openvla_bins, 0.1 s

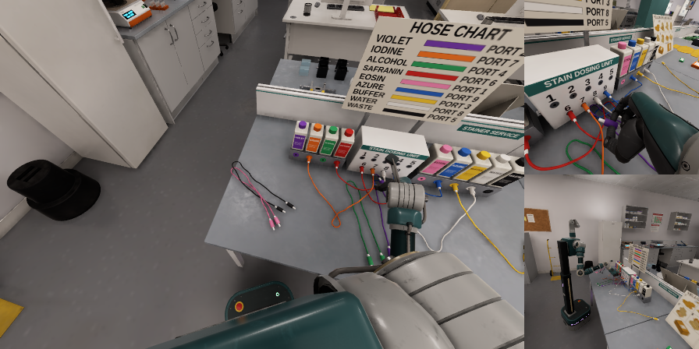R 437 40 688, -12 10 99, 97 -21 14, 1, tips 17 35 106, 19 58 107, 6 45 63, -10 43 56, -22 42 50. Base. Head -15 56. Camera 1514, 0 -56 -83

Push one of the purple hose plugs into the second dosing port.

127 121 131 129 141 145 0 128 128 128 128 128 128 128 128 128 128 128 128 128 128 128 128 128 128 128 128
